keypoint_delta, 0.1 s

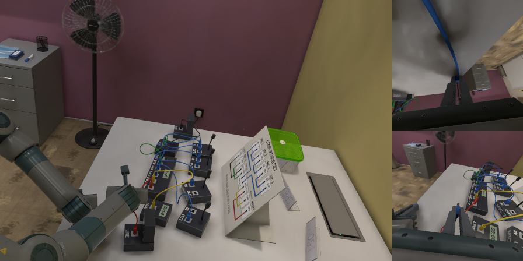R -119 839 934, -7 57 82, 100 0 8, 11. L -311 933 965, -23 57 79, -96 0 -28, 11. Base. Camera 949, 8 51 86, 99 -15 0

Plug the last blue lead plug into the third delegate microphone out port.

R500498500511501500489501498 L499502501512500502492500496 B500500500
